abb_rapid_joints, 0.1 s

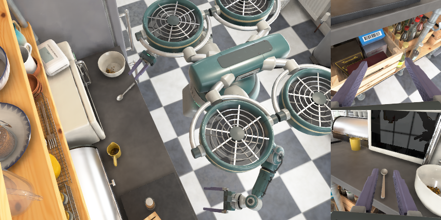R joints -40 31 34 106 -55 45 -89, 309 -319 997, 88 44 -19, 45 -89 0, 31. L joints -36 27 41 87 98 -68 99, 218 369 865, 66 -44 -61, -47 -87 13, 80. Torso joints 632. Camera 469 435 2260, -17 -37 -91, -92 40 1
T_ROB_R: MoveAbsJ [-40.1,31.0,33.5,106.2,-54.8,44.7,-88.7], vmax, fine, tool0;
T_ROB_R: g_MoveTo 31.1;
T_ROB_L: MoveAbsJ [-36.3,27.5,41.0,87.2,98.0,-67.8,99.0], vmax, fine, tool0;
T_ROB_L: g_MoveTo 80.0;
Set_torso [631.6];

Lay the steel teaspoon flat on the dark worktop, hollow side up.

T_ROB_R: MoveAbsJ [-53.1,41.9,39.9,117.5,-60.8,35.4,-71.1], vmax, fine, tool0;
T_ROB_R: g_MoveTo 71.1;
T_ROB_L: MoveAbsJ [-36.3,27.4,41.0,87.3,97.9,-67.7,99.1], vmax, fine, tool0;
